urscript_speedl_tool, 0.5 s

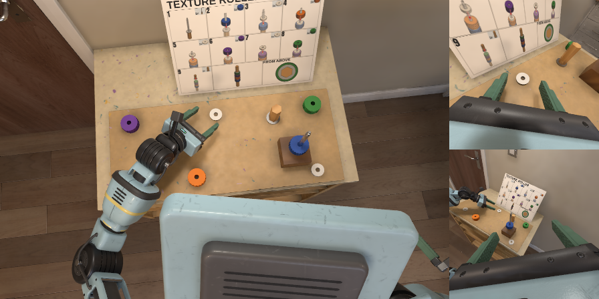R 371 624 49, -43 42 80, 69 -41 59, 110. L -60 960 327, 55 53 64, 75 1 -66, 66. Base. Camera 1030, 0 97 24, 100 0 0

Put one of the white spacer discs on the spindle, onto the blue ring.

speedl(in_tool([0.000, 0.000, 0.000, 0.00, 0.00, 0.00]), a=5) # right
rq_move(0) # right
speedl(in_tool([-0.016, 0.002, 0.089, 0.00, 0.00, 0.00]), a=5) # left
rq_move(102) # left
set_base([0.000, 0.000, 0.000])
